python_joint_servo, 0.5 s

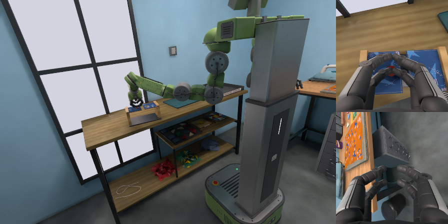R joints 75 -19 67 65 106 110 -13, 52 -693 850, -52 -46 -72, 8 81 -58, 22, tips 18 -19 147, 18 19 146, -18 19 146, -18 -19 146. L joints 50 5 80 29 71 -117 72, 532 520 929, 57 -14 -81, -26 -96 -2, 0, tips 18 7 146, 18 -7 146, -18 -4 144, -18 8 143. Torso joints 602. Base. Camera -543 818 1290, 82 -42 -38, -49 -86 -11
right.servo_j([1.303, -0.331, 1.175, 1.140, 1.850, 1.916, -0.235])
right.gripper.move(0.022)
right.move_thumb(0.018, -0.019, 0.147)
right.move_index(0.018, 0.019, 0.146)
right.move_middle(-0.018, 0.019, 0.146)
right.move_ring(-0.018, -0.019, 0.146)
left.servo_j([0.865, 0.080, 1.402, 0.498, 1.239, -2.035, 1.260])
left.gripper.move(0.000)
left.move_thumb(0.018, 0.007, 0.146)
left.move_index(0.018, -0.007, 0.146)
left.move_middle(-0.018, -0.004, 0.144)
left.move_ring(-0.018, 0.008, 0.143)
torso.move(0.602)
base.move(0.000, 0.000, 0.000)

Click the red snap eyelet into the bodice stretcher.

right.servo_j([1.304, -0.322, 1.172, 1.133, 1.851, 1.915, -0.235])
right.move_index(0.018, 0.019, 0.147)
right.move_middle(-0.018, 0.019, 0.147)
right.move_ring(-0.018, -0.019, 0.147)
left.servo_j([0.860, 0.089, 1.439, 0.472, 1.251, -2.081, 1.304])
left.gripper.move(0.037)
left.move_thumb(0.018, 0.027, 0.147)
left.move_index(0.018, -0.026, 0.147)
left.move_middle(-0.018, -0.030, 0.147)
left.move_ring(-0.018, 0.030, 0.147)
base.move(0.000, 0.000, 0.002)
